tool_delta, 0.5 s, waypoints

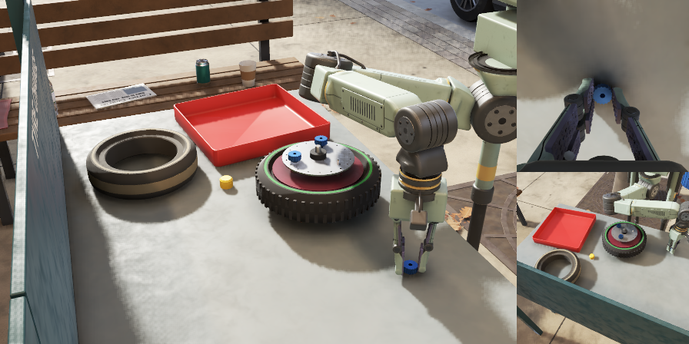R 231 639 818, 0 100 0, 98 0 -21, 23. Camera 1547, -2 49 87, 100 4 0

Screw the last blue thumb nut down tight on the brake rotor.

R532473399500500435477
